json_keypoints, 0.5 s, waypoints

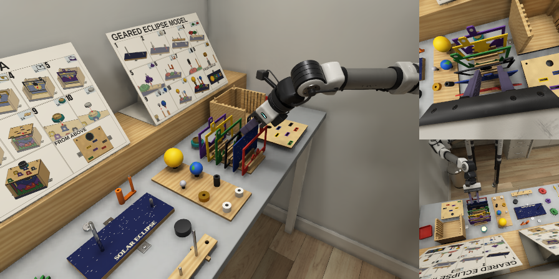R 737 -74 868, 64 10 -76, 16 -99 0, 36. Base. Camera 348 462 1260, 60 -58 -55, -71 -70 -4
{"arm": {"points": [660.6, -86.4, 960.1, 732.6, -46.9, 868.2, 741.5, -102.1, 868.5]}, "base": [0.0, 0.0, 0.000]}

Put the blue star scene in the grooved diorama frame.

{"arm": {"points": [660.6, -86.3, 963.2, 735.5, -64.6, 871.4, 738.6, -84.3, 871.5]}}
